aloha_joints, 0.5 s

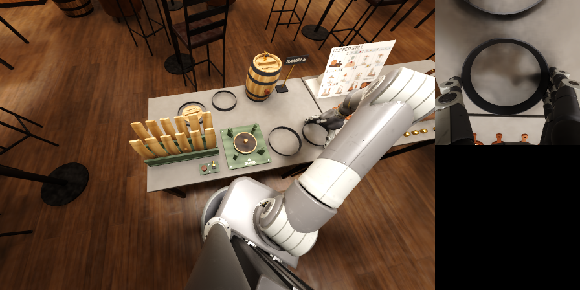R joints 10 51 -6 84 -7 53 -71, 676 -147 25, 1 1 -100, 78 62 1, 152, tips 0 -103 169, 30 91 178, 0 96 175, -30 91 178. Torso joints 711. Base. Camera -7 185 797, 37 20 -91, 47 -88 0
[0.170, 0.888, -0.102, 1.467, -0.117, 0.919, -1.235, 1.00, 0.000, -0.103, 0.169, 0.030, 0.091, 0.178, 0.000, 0.096, 0.175, -0.030, 0.091, 0.178, 0.711, 0.000, 0.000, 0.000]

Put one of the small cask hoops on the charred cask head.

[0.153, 0.845, -0.110, 1.496, -0.130, 0.931, -1.224, 1.00, 0.000, -0.081, 0.179, 0.030, 0.077, 0.182, 0.000, 0.084, 0.179, -0.030, 0.077, 0.182, 0.711, 0.000, 0.000, 0.000]
